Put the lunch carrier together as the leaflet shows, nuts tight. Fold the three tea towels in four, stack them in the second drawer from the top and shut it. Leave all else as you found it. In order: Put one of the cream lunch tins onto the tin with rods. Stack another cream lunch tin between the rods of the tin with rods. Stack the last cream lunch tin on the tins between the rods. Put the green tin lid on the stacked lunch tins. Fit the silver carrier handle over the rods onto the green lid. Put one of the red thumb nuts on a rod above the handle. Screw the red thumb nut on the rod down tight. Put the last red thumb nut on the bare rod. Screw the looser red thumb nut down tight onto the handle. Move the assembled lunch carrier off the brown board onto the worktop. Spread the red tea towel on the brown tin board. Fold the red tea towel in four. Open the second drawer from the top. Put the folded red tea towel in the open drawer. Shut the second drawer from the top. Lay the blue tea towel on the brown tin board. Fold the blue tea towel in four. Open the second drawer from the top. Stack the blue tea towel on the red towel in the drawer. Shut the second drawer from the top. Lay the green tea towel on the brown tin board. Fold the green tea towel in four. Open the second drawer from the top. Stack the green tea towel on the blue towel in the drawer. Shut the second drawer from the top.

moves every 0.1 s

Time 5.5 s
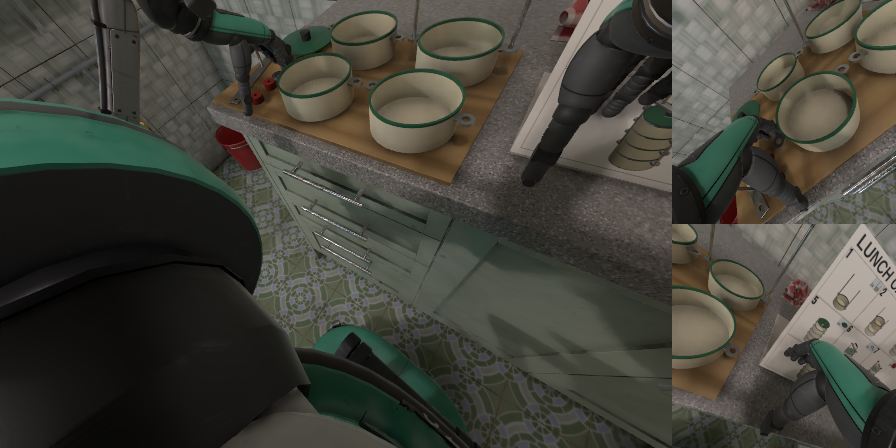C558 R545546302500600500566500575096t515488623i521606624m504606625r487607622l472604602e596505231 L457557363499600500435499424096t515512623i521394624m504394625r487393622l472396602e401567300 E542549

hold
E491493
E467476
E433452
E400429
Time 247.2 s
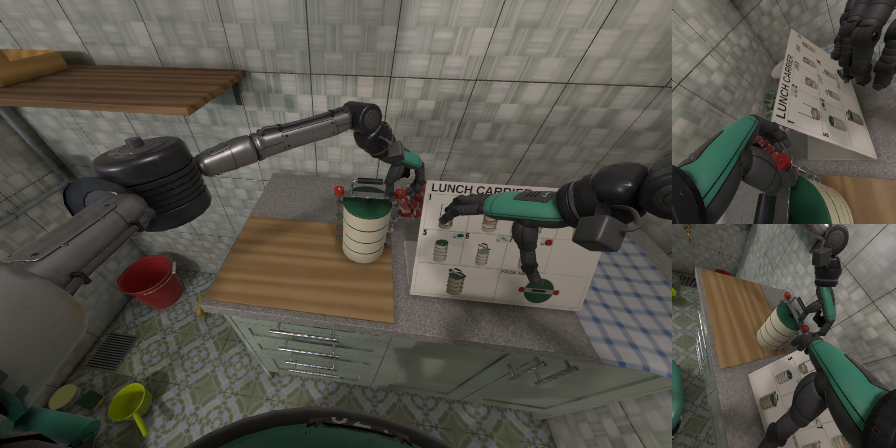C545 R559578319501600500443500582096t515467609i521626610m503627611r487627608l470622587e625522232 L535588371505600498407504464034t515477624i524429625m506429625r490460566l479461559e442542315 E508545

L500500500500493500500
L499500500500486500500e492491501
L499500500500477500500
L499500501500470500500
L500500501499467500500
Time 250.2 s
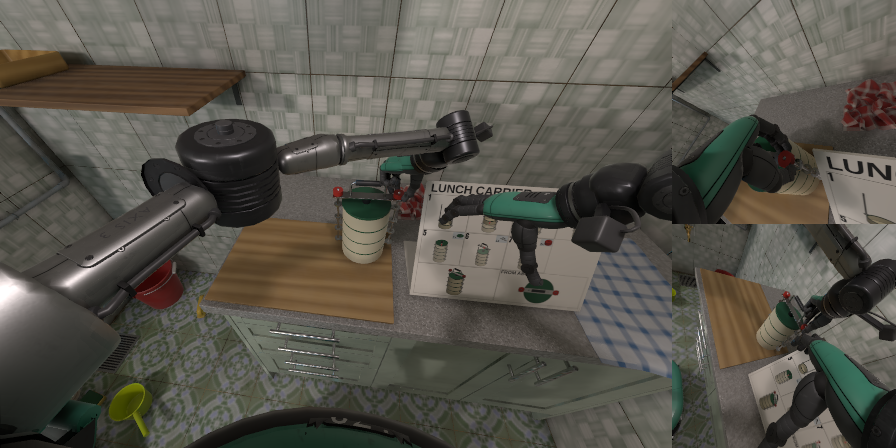C545 R559578319501600500443500582096t515467609i521626610m503627611r487627608l470622587e625522232 L534588373502600506551504414021t515471624i523437624m507432625r490460564l479461557e469535311 E508545

L499501499500501500500i500505499
L499501499500506500500m499511496r500500497l500500498
L499501499500512499500t501486496r500500497l500500498
L498500500500519499500m499512496l500500498
L498500500500526500500i499504499r500499497l500499498
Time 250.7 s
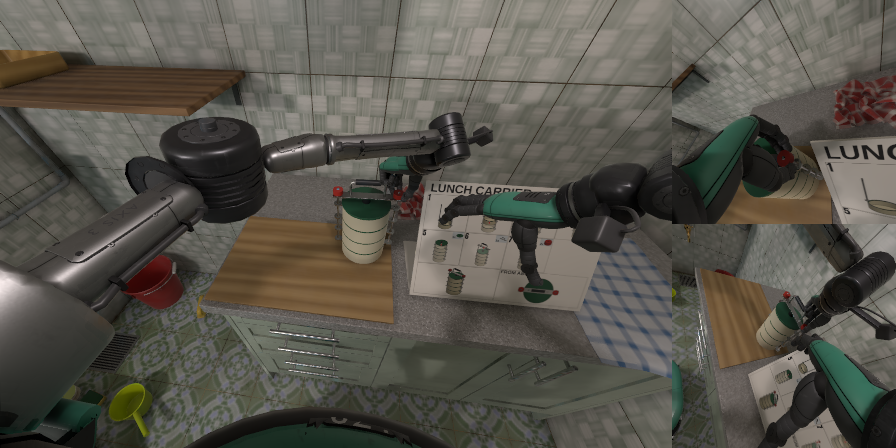C545 R559578319500600501443500582096t515467609i521626610m503627611r487627608l470622587e624522232 L534588373502600506540504408018t516469623i523439624m506434625r490460560l479460554e462535313 E508545

L498500500500529500500
L498499500500529499500t498487496m500508497r500499498l500499498
L498499501500529499500
L499499501500530499500t497487496i500506498r500499499
L499499501500530500500
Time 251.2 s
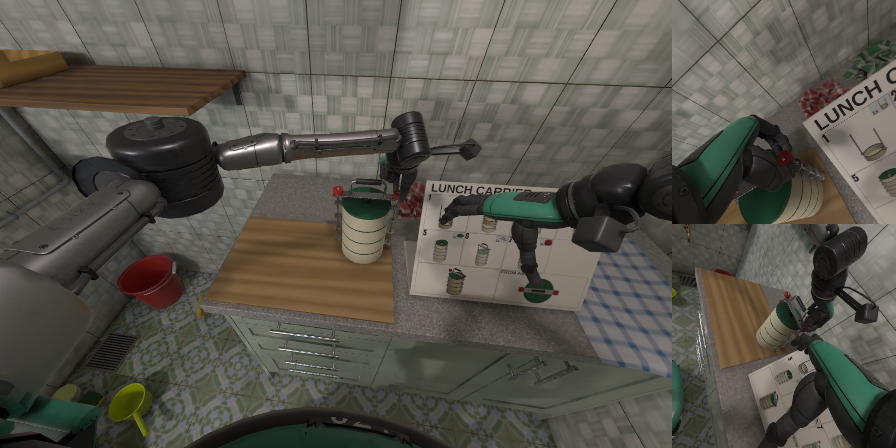C545 R559578319500600501443500582096t515467609i521626610m503627611r487627608l470622587e625522232 L534588373505600503483504401016t518469624i523439624m506436625r490459557l478459551e448537316 E508545

L499499501500530500500
L499498502500530499500t496486496i499505499r500499499e482501500
L498498502501530499500
L498498502501530499500
L499498502501529499500
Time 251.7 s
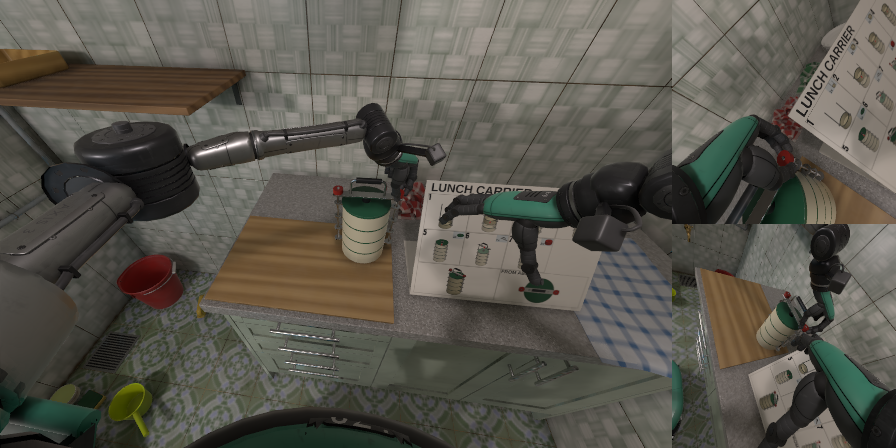C545 R559578319501600501443500582096t515467609i521626610m503627611r487627608l470622587e625522232 L534588373505600500434503425016t517469624i523440624m506436625r490458556l478459551e440538316 E508545

L499498502501529499500
L499498502501529499500
L500498502501524499500
L500498502500517499500
L500498501500509500500t496490497i499503499m500507498r499499499
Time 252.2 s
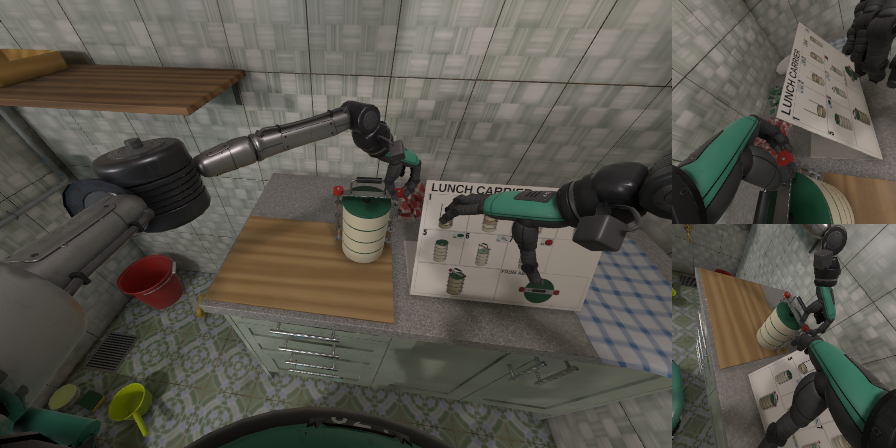C545 R559578319501600501443500582096t515467609i521626610m503627611r487627608l470622587e625522232 L534588373505600498408504461016t518468624i523440624m506436625r490458556l478459551e442542315 E508545

Lt495488496i499504498m500508497
L499498500501501500500t494487496i499505498
Lt494486495i499506498m500509497
hold
hold
Lt495489497i500504499m501507498
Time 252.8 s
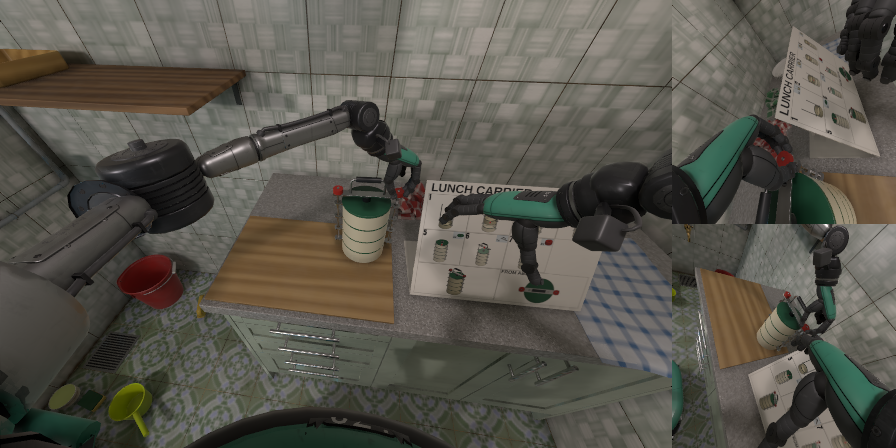C545 R559578319501600500443500582096t515467609i521626610m503627611r487627608l470622587e625522232 L534588373505600498407504464016t517469624i523440624m506436625r489457556l478458551e443543315 E508545

Lt498496499i500501499m500502499
Lt500501500i500499500m500499500
Lt500501500i500498500m499498500
L500499500t500502500i500498500m500498500
L500499500t500502500i500498500m500498500
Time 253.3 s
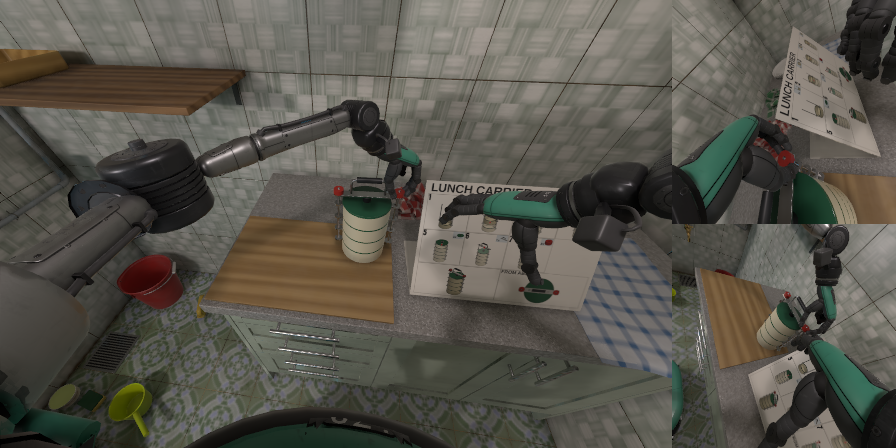C545 R559578319501600500443500582096t515467609i521626610m503627611r487627608l470622587e625522232 L534588373505600498407504464020t518471624i523437624m505433626r489457556l478458551e443543315 E508545

Lt499505500i500495500m500496499r500501501l500501501
Lt499505500i500494501m500497500r500501502l500501504
Lt498504500r500502506l500501503
Li500497501m501499500r500501504l501501506
Lr501503504l501501504
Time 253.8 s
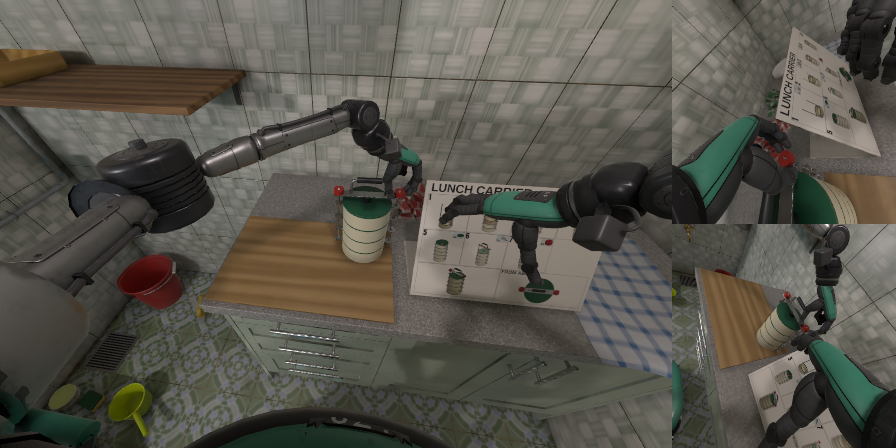C545 R559578319501600500443500582096t515467609i521626610m503627611r487627608l470622587e625522232 L534588373505600498407504464030t516476624i523431625m506430625r490459561l478460556e443543315 E508545

L500500500500497500500t499501500r500501505l501500503
L500500500500493500500l500500502
L499500500499487500500r500499503e493492501
L499500499499481501500i500499500
L500499499499474501500r500500501l501501501
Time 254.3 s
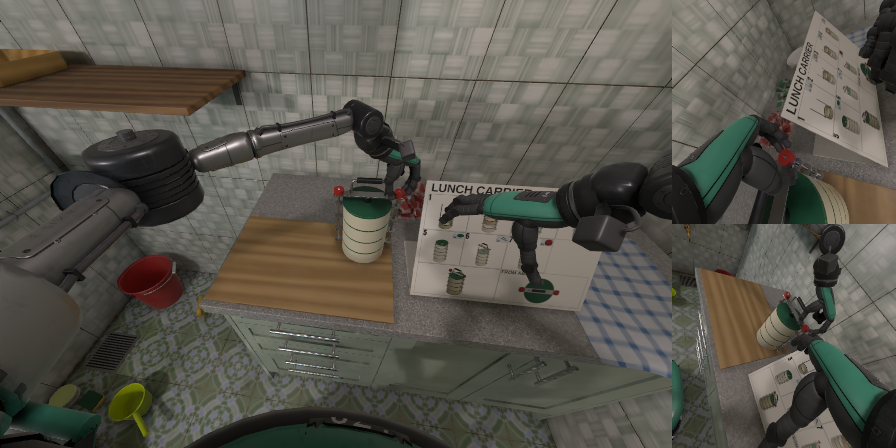C545 R559578319501600500443500582096t515467609i521626610m503627611r487627608l470622587e625522232 L533588373505600499418503443032t515477624i523430626m506430625r490460565l478460559e441540315 E508545

L500500499499470501500
L501500499499469501500
L501500499499468501500
L501499500499468501500
L500500501499468501500
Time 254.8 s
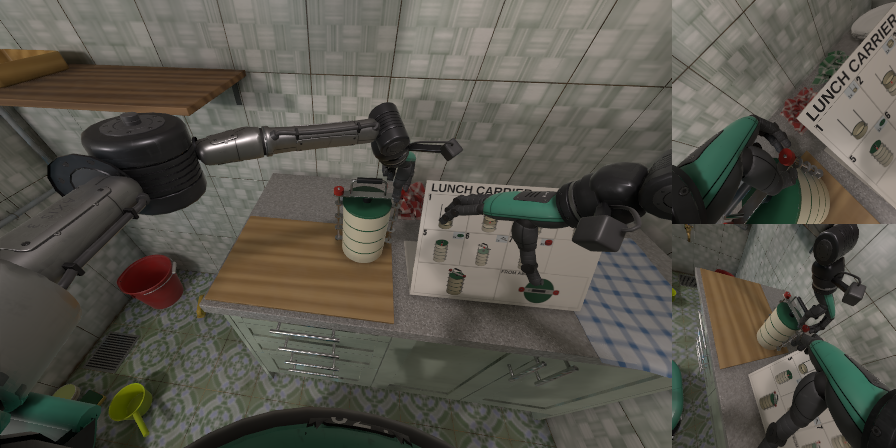C545 R559578319501600500443500582096t515467609i521626610m503627611r487627608l470622587e625522232 L534588373504600500463501407032t515477624i523429626m506430625r490460566l479461560e443535316 E508545

L500500501499467501500e524493499
L501500500499467501500
L501499500500468501500
L500501500499468502500
L500499501499468502500
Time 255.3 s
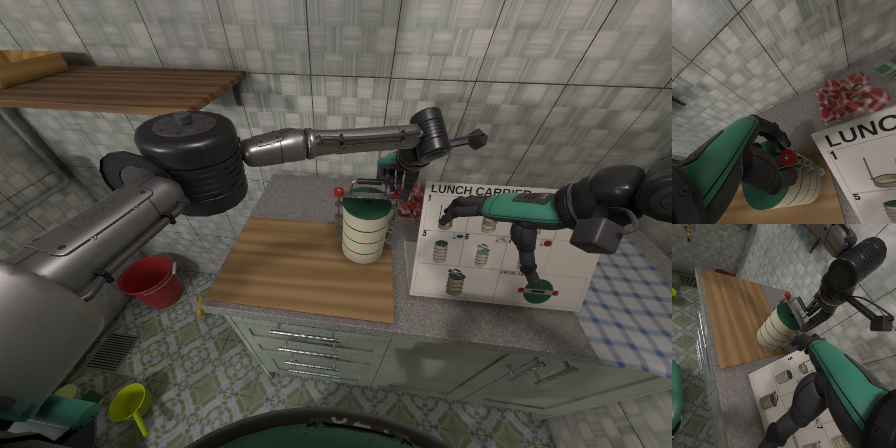C545 R559579319501600500443500582096t515467609i521626610m503627611r487627608l470622587e625522232 L533588374502600501522500402032t515477624i523429626m506430625r490460566l479461560e458534314 E508545

L501499501499469501500
L501500500499473501500
L500500500499477501500
L500500500500484501500
L499500499500490501500
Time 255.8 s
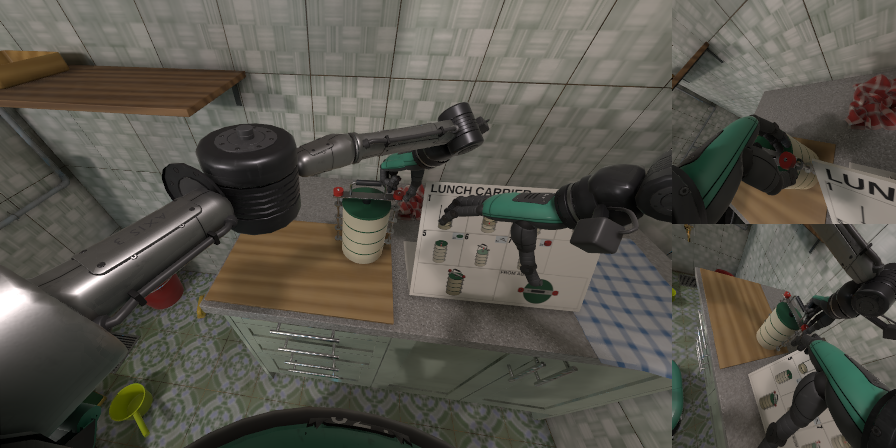C545 R559579319501600500443500582096t515467609i521626610m503627611r487627608l470622587e624522232 L533588374500600500560500420032t515477624i523429626m506430625r490460566l479461560e475535308 E508545

hold
Lr500499500
hold
hold
hold
L499500497
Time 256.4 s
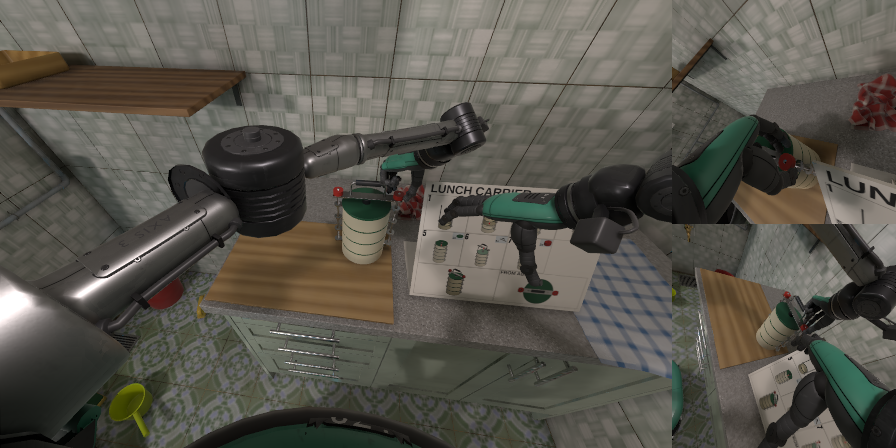C545 R559579319501600501443500582096t515467609i521626610m503627611r487627608l470622587e625522232 L533588374500600500561500421032t515477624i523429626m506430625r490460566l479461560e477536307 E508545

L498500494t500498500i500503500m500502500
Lt500492500i500509500m500508500e494496503
L498500498t500494500i500512500m500512500
Lt500499500i500504500m500503500
Lt500495498i500498499m499501498r500500499l500500499
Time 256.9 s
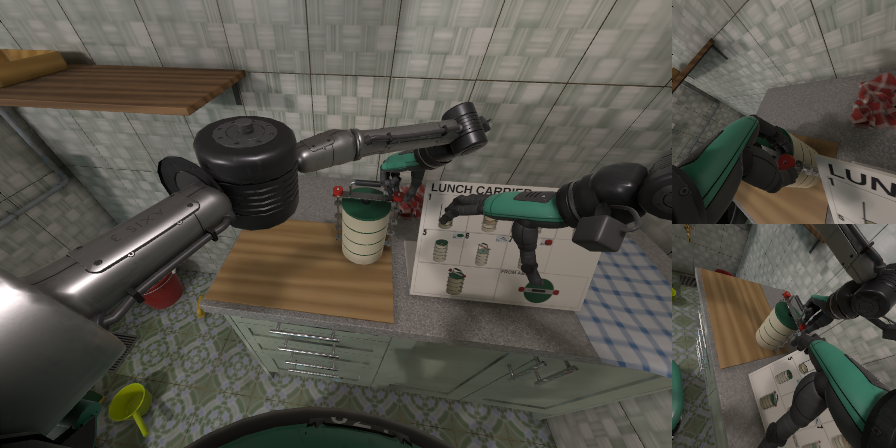C545 R559578319501600500443500582096t515467609i521626610m503627611r487627608l470622587e625522232 L533587372500600500561500421024t515476625i524439626m507434627r490459566l479461560e475534309 E508545

Lt501488497i500499499m499503497r500500497l500500497
Lt502482495i499503498m499506496l501500497
Lt501485496m499508497r500500497l501499497
Lt501485496i499505498m499511496r500500497l501499497
Lt500488497i500503499m499512496
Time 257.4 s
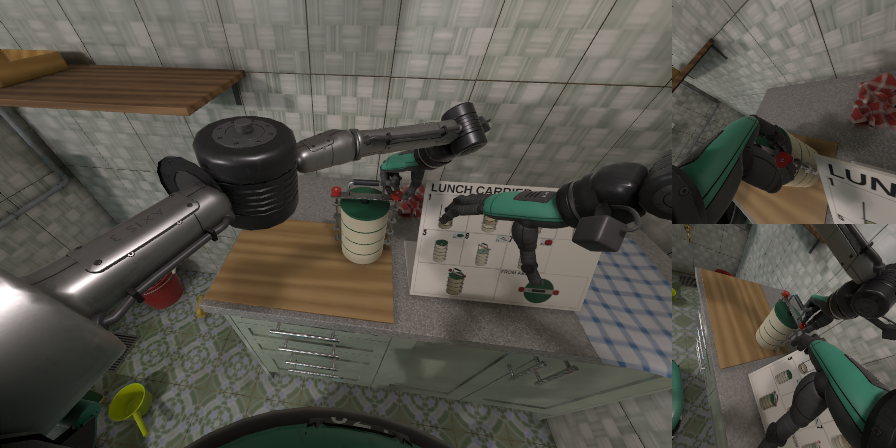C545 R559578319500600501443500582096t515467609i521626610m503627611r487627608l470622587e624522232 L533587372500600500561500421018t516469623i523441623m506432625r490460562l479460556e475534309 E508545

Lm499512496r500500497l500500498
Li500502500r500499497l500500498
Lt499492498l500500498
L499500500500505500500t499491498m500507498r500499497l500499498
L499500500500512500500i500501500m500508498
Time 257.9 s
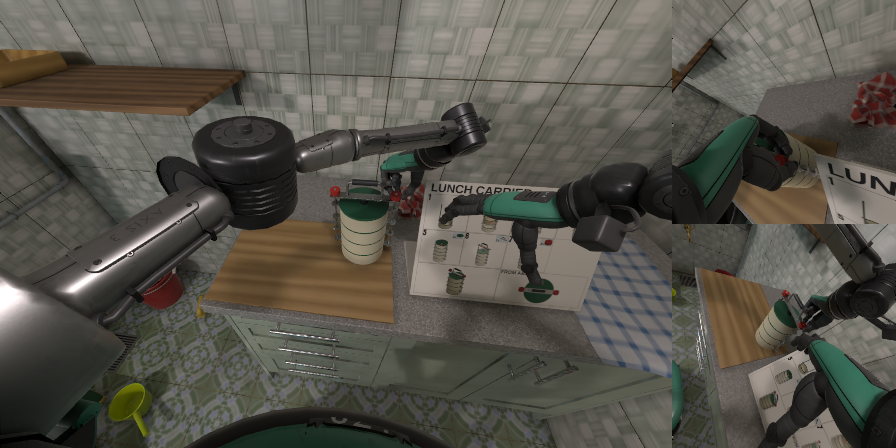C545 R559578319500600501443500582096t515467609i521626610m503627611r487627608l470622587e624522232 L533588372500600500559500419010t516466623i522444623m506437624r490459558l479460553e473534309 E508545

L498499500500520500500t499491498i500502500r500499498l500499499
L498499500500526499500t498490497m500508497l500499499
L498500501500529499500i500502500m500508497r500499499
L498500501500529500500t495490497i500502500m500509497
L498500500500529500500t499488496m500507498e469497506
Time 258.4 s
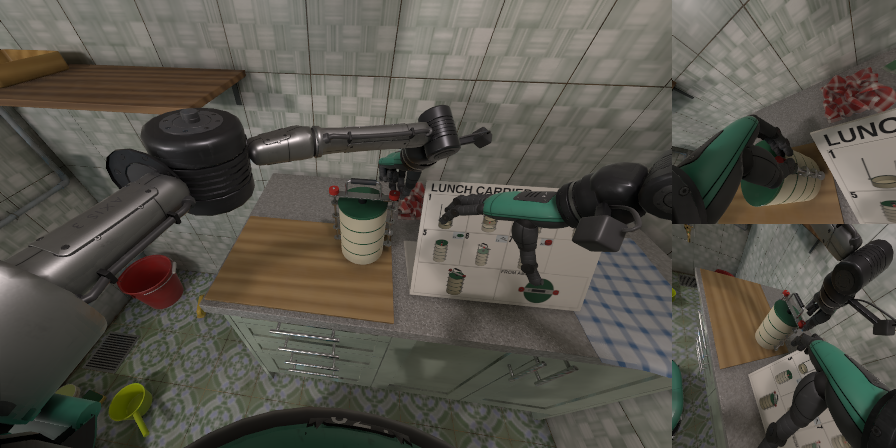C545 R559578319500600501443500582096t515467609i521626610m503627611r487627608l470622587e625522232 L533588372500600500518500402002t517461622i523446623m506442623r490458556l478459551e459534314 E508545

L499500500501529499500i500502500m500504499
L499500500501529499500t500492498m500504499r499499499
L499501500500530500500t499493498i500503499
L499499501500530500500i499504499m499504499
L499499501500529499500t499494498i499505499
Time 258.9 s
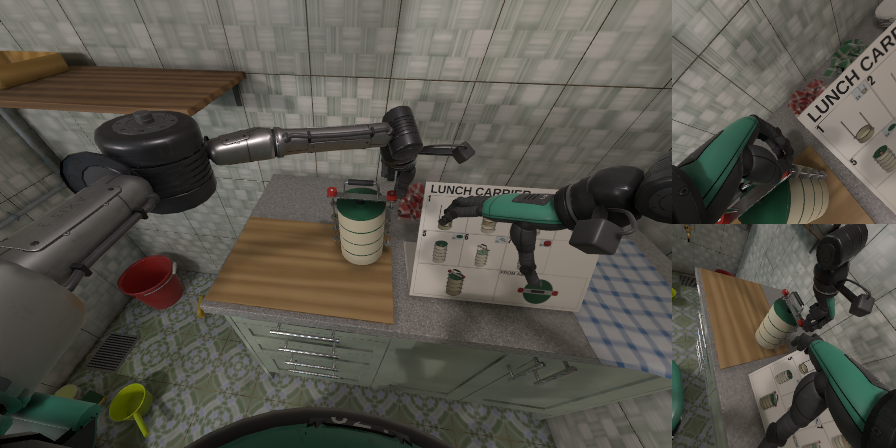C545 R559579319500600501443500582096t515467609i521626610m503627611r487627608l470622587e625522233 L533589372500600500465500406000t518455621i523446624m506447622r489457556l478458551e446535316 E508545

L498499501500529499500t499495499m500502500e482502500
L498500501501529499500t499497499i499504499
L499500502501529499500t497509503i501497501m501495503r501502507l501502506
L499499502501528499500t497511504
L498499502501523499500t497511503
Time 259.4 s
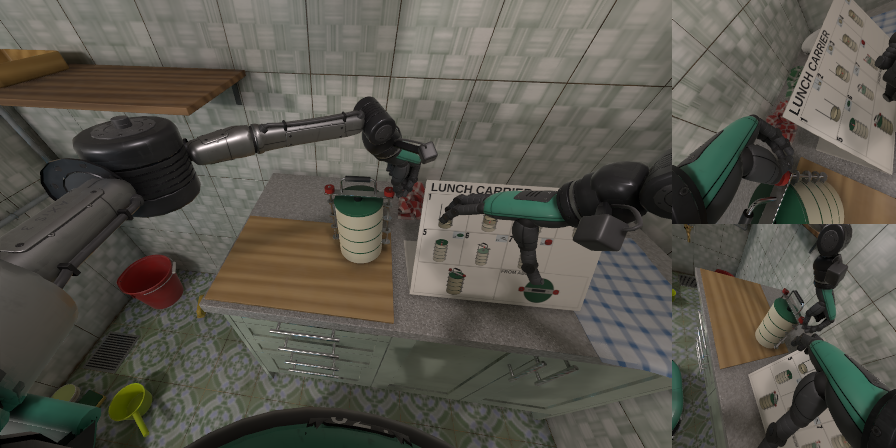C545 R559578319501600501443500582096t515467609i521626610m503627611r487627608l470622587e625522232 L533587372500600500426500433000t517457622i523445625m506446624r490458559l478460554e440537316 E508545

L498501502500514500500t496510503i500499500
L498502502t496508502r499500502l500500502
Lt496508502
Lr500500502l500500502
L499500501r500500502
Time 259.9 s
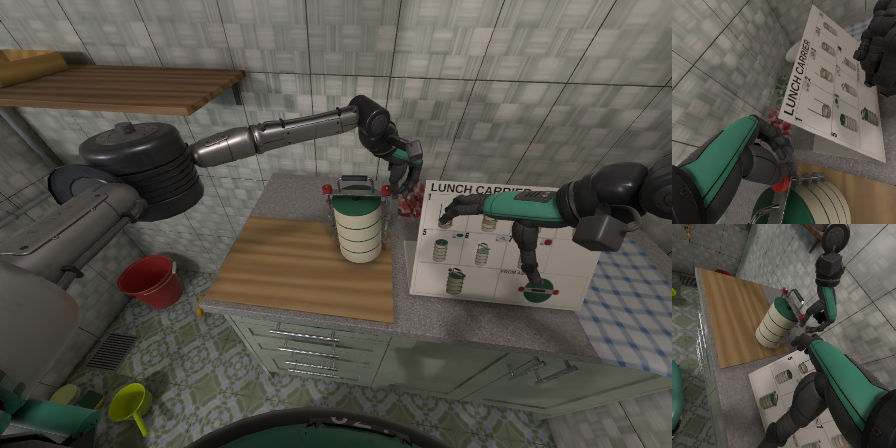C545 R559578319500600501443500582096t515467609i521626610m503627611r487627608l470622587e624522233 L533587372500600500415500447009t515467626i524443625m507443625r490459564l478461559e441538316 E508545

L500498500t498502499
Lt498500499r500501501
Lt499499499
Lt499499499
Lt499498499
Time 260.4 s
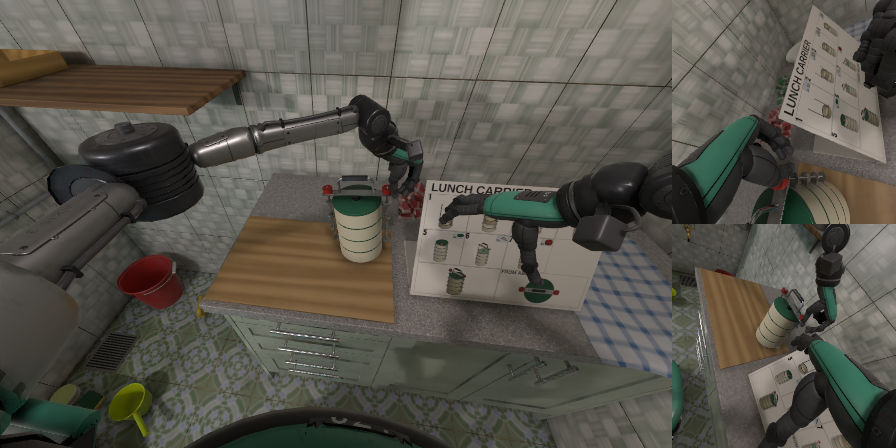C545 R559578319501600501443500582096t515467609i521626610m503627611r487627608l470622587e625522232 L534587372500600500416500447009t514467625i524443625m507443625r490460566l478461559e441538316 E508545

Lt499499500
Lt499499500
hold
L500499500
L500499500500499500500
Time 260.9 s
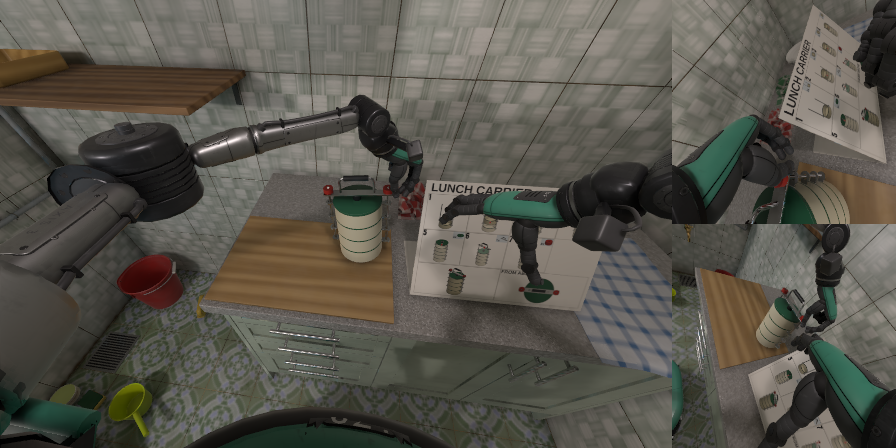C545 R559578319501600500443500582096t515467609i521626610m503627611r487627608l470622587e625522232 L534587372500600500416500446006t515464624i524443625m507443625r490460566l478461559e441538316 E508545

L501499499500498500500
L502499499500497500500t499500501
L503499499500496500500
L503499499500495500500
L503498498500495500500
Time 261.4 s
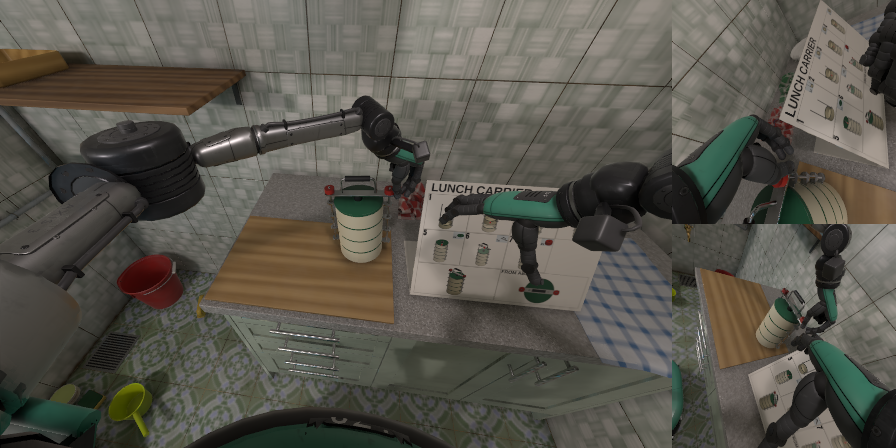C545 R559578319501600500443500582096t515467609i521626610m503627611r487627608l470622587e625522232 L534587372500600500419500442006t514464625i524443625m507443625r490460566l478461559e442537316 E508545

L503499498500495501500t500500499
L502500498500494501500t500501500
L502500499500494500500
L502500500500494500500
L502499500500494500500t498502500
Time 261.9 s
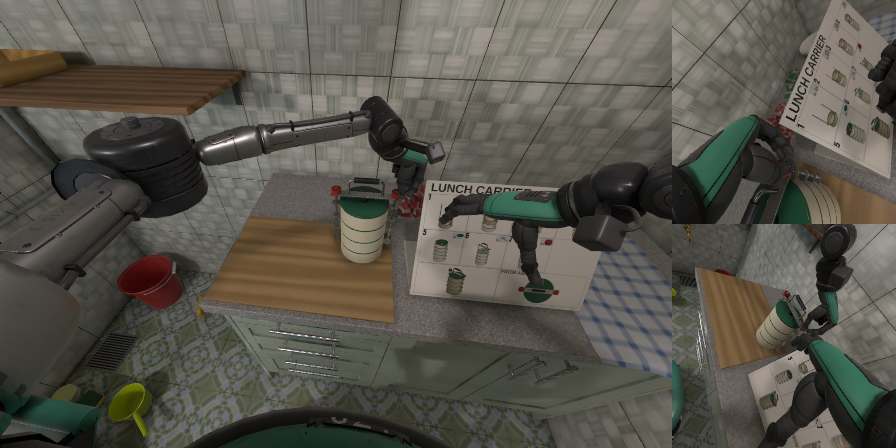C545 R559578319501600501443500582096t515467609i521626610m503627611r487627608l470622587e625522232 L536587371500600500426500433005t516463625i524443625m507443625r490460566l478461559e443536316 E508545

L502499499500495500500
L502498498500495500500
L502498498500495500500t498501500
L502497498500496500500
L502497498499497500500
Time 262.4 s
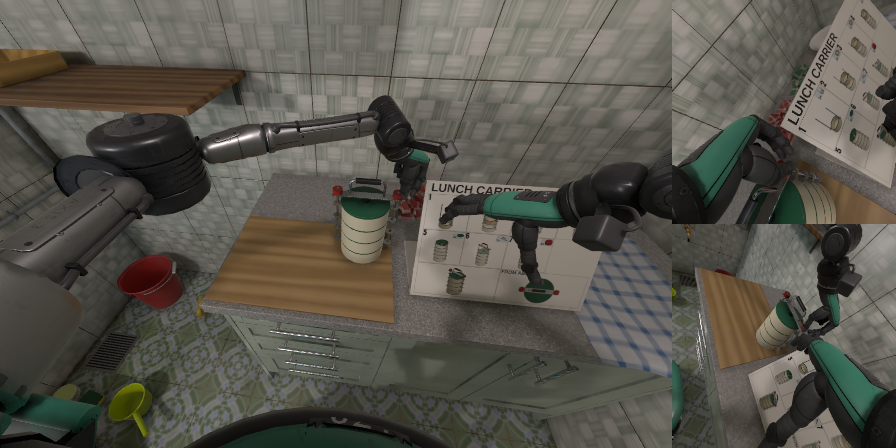C545 R559578319501600501443500582096t515467609i521626610m503627611r487627608l470622587e625522232 L538586371500600500433500426007t514465625i524443625m507443625r490460566l478461559e445535316 E508545

L502497499500497500500t501499500
L501497499500496500500
L501497499500496501500
L501497499500496501500
L502497499500496500500
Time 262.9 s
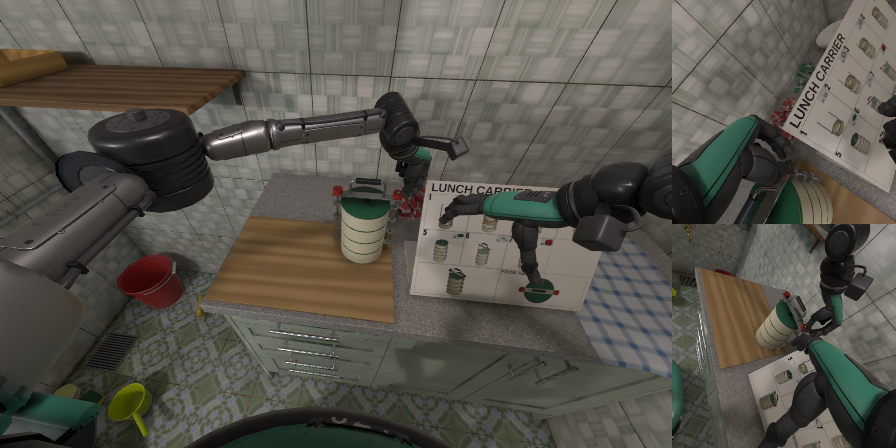C545 R559578319501600500443500582096t515467609i521626610m503627611r487627608l470622587e625522232 L539585370500600500437500422006t515464625i524443625m507443625r490460566l478461559e446534316 E508545

L502497499500497500500
L501496499500497500500
L500495499500497500500
L499495499500497500500e500494500
L499494500500497500500e500493500
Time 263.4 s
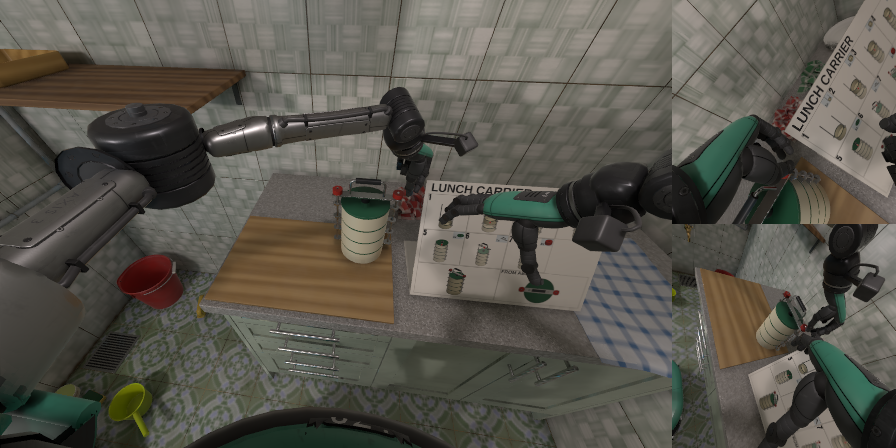C545 R559578319501600500443500582096t515467609i521626610m503627611r487627608l470622587e625522232 L539583370500600500443500418006t515464625i524443625m507443625r490460566l478461559e447533316 E508545

L499493500500498500500
L500496500500498500500
L500494500500498500500
L500495500
L499497500500499500500
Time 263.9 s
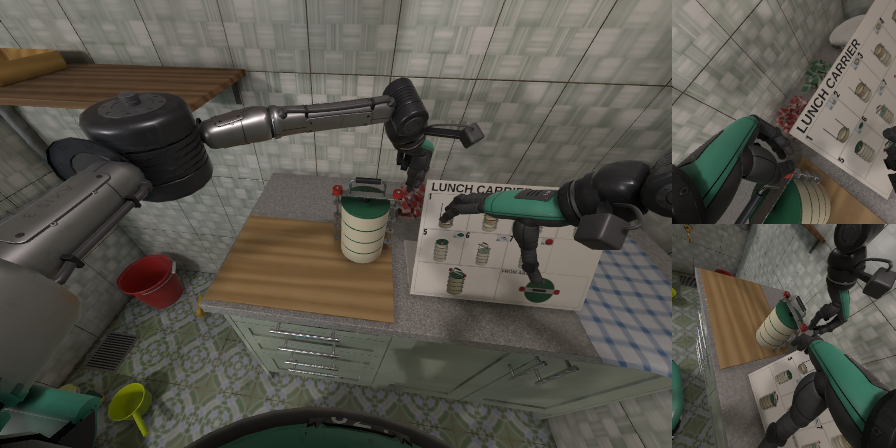C545 R559578319501600501443500582096t515467609i521626610m503627611r487627608l470622587e625522232 L539579370500600500446500416006t515464625i524443625m507443625r490460566l478461559e447530316 E508545

L499498500
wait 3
Rt500500501
Rt500504504i501496504m501498502r500493503l500499501
Rt501510509i502489510m502491507r500464508l501482514
Rt500516511i503483512m502486511r501424488l505445517
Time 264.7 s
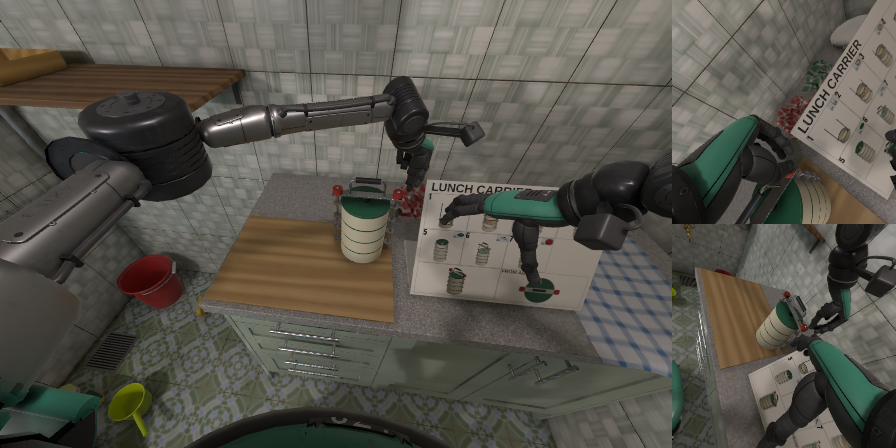C545 R559578319501600500443500582096t515470613i522623614m504624614r487617612l470619591e625522232 L539579370500600500446500416006t515464625i524443625m507443625r490460566l478461559e447530316 E508545

Rt500517510i502486509m502483512r502423460l508422490
Rt501512505i501488505m501487507r503451455l507437461
Rt500506502r502485471
Rt500502501i500497501m500497501r501498492l501495477
Rr500500498l500500493
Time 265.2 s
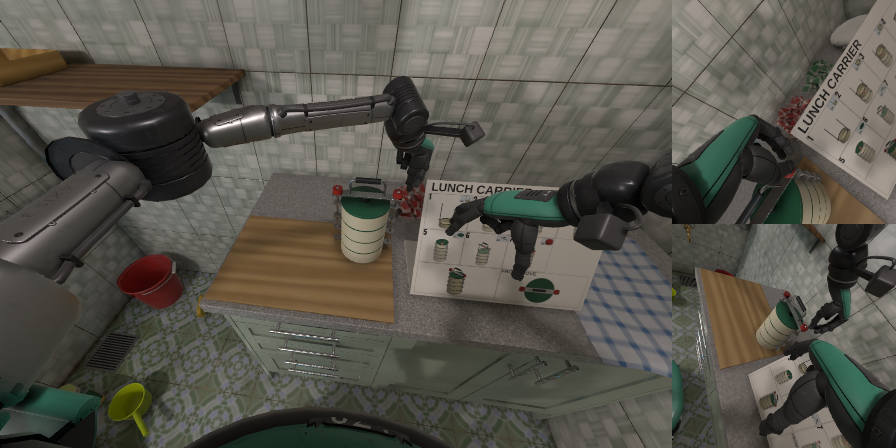C545 R559578319501600501443500582096t515487623i524606624m506607625r490540571l478539563e625522232 L539579370500600500446500416006t515464625i524443625m507443625r490460566l478461559e447530316 E508545

Rr500500495l501500496
hold
Rr500500498
Rr500500499 L500498500t500502500i500498500m500498500
L499495500
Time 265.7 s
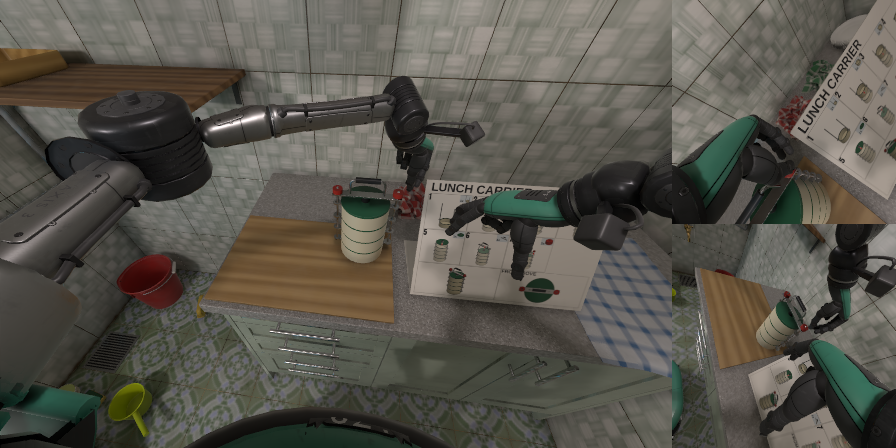C545 R559578319501600501443500582096t515488623i524606624m506606625r490540567l479539559e625522232 L539579370500600500446500416006t515464625i524443625m507442625r490460566l478461559e447530316 E508545

L495489501t500505500i500495500m500495500
L490482502t500505500i500495500m500495500
R499499501t500501501i500499501m500499500 L482481504500501500500
R496499504500501500500 L473489505500505500500t500505500i500495500m500496500
R493497509500502500500t500505501i500495501m500495500 L467495506500508500500m500497500
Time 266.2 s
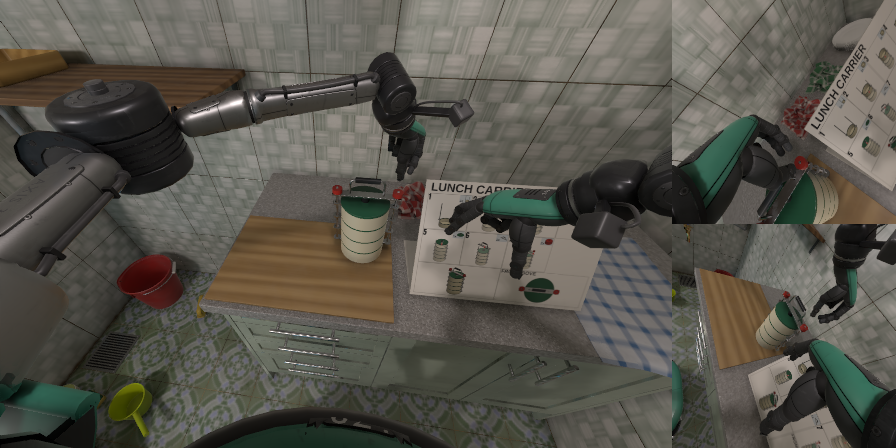C545 R559578319500600500443500582096t515488623i524605624m506606625r490540566l479539559e624521234 L531571371500600500444500417019t515470625i524436625m507436625r490460566l478461559e440528316 E508545

R488496516500504500500i500494502m500498501e496486520 L462499507500509500500t500504500i500496500m500496500e466501498
R483495522500505500500t500504501i500497501m500499500e493485529 L460500507499509500500t500503500i500497500m500497500e466501495
R480494527500506500500t500506500i500495500m500496500e489485536 L460500507499509500500t500503500i500497500m500497500
R477493529500507500500t500511500i500490499m500490499e486485538 L461500507500509500500t500504500i500496500m500496500
R477492530501507500500t500507500i500490499m500489499 L461499507500509500500
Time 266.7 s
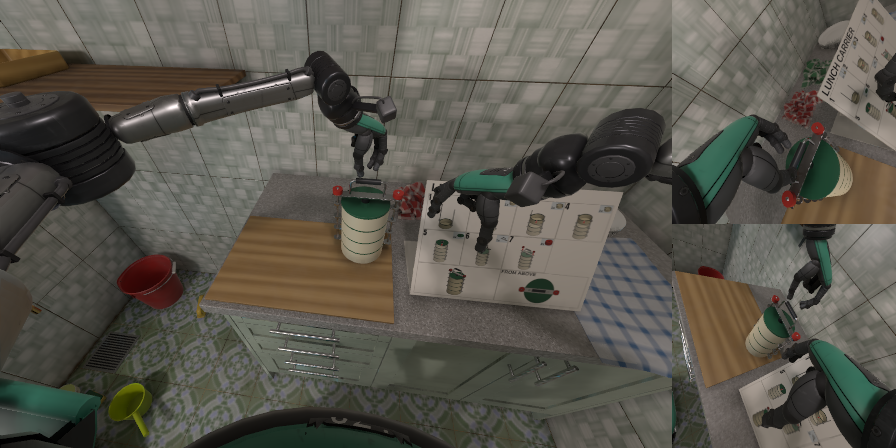C545 R551576330501600500450500587089t515496624i524598626m506601626r490540566l479539559e619513250 L513572374500600500432500427028t515475624i524431625m507432625r490460566l478461559e422530313 E508545

R478492531501507500500t500506500i500490500m500488500 L464501507500508500500t500504500i500497500m500497500
R480494532501507500500t500506500m500489500 L470504505500507500500
R482496533i500494500m500489500 L479509503500505500500
R485498534500499500500t500505500i500496500m500495500 L488514502
R489500536500496500500t500508500i500496500m500495500 L495518501499501500500
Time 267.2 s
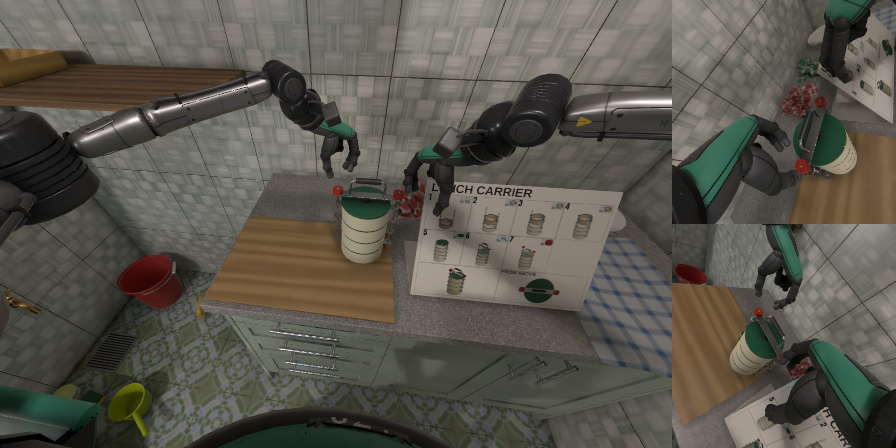C545 R540572349501600500458501591061t516507624i524584625m506583625r490540566l479539559e608507268 L497575377500600500423500436036t515479624i524428625m507428625r490460566l478461559e413534309 E508545

R491502537501495500500t499505500i500495500m500496500 L500518500
R492503537501494501500t500508500i500495500m500495500 L501515500
R492503537501494500500t500504500i500495500m500495500e479507524 L500509500
R493506531501495500500t500504500i500495500m500495500 L500505500
R495511520501497500500t500504500i500495500m500496500
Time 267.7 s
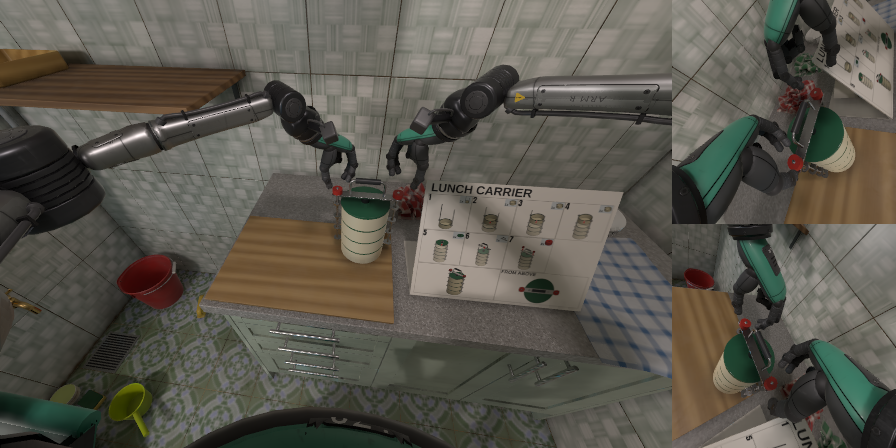C545 R535575368501600500449501586046t515515624i523577626m506576625r490540566l479539559e597511281 L496582377500600500423500436036t515479624i524428625m507428625r490460566l478461559e412537309 E508545

R498515510t500504500i500496500m500497500 L500500499
R501515503t500504500i500497500
R501514499t500501500
R501509499t500508499i500495499m500496499r500501498l500500499
R500505500t500501500i500499500m501500500r500501500l500500501
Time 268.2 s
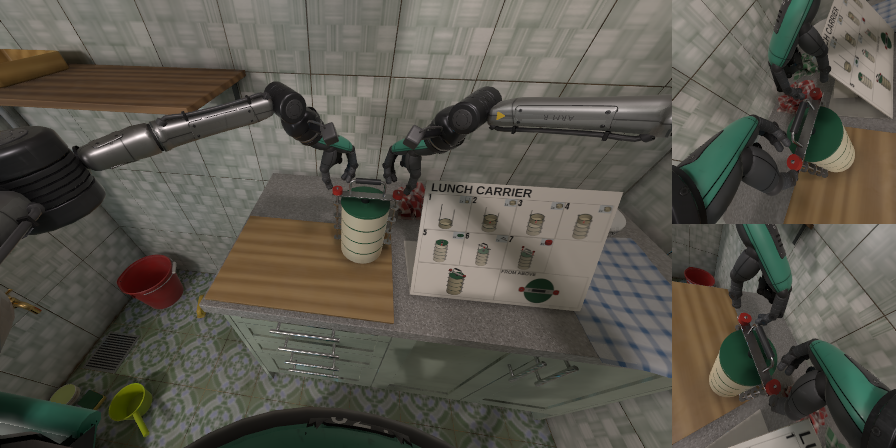C545 R534582371501600500449500586037t515520624i523572625m506572625r490540566l479539559e595515284 L496582377500600500423500436036t515479624i524428625m507428625r490460566l478461559e412537309 E508545

Rt500507499i500497499m500497499r500500499l500500499
Rt500498500i500502500m500501500r500500501l500500501
hold
Rm500502501
R501500499m500501501
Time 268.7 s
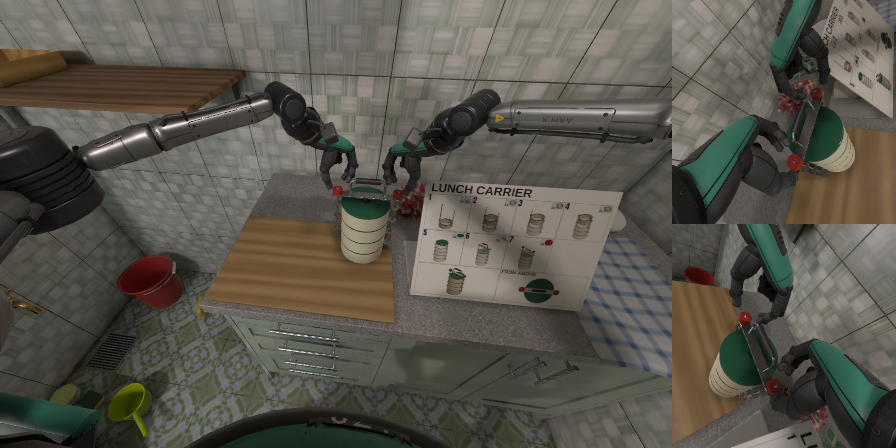C545 R534582371501600500449500586035t515522624i523572625m506572625r490540566l479539560e595515284 L496582377500600500423500436036t515479624i524428625m507428625r490460566l478461559e412537309 E508545

L500501500
R501502499t500501500 L499502500t500499500i500501500m500501500
R502504499t500506499i500498500m500497499r500500499l500500499 L499504499
R502506499t500500501i500501500m500499500r500499500l501500500 L499506499t501497500i500500501
R502507499t500506499i500498500m500497499r500500499l500500499 L499508500t501493499i500502500m500502499r500500499
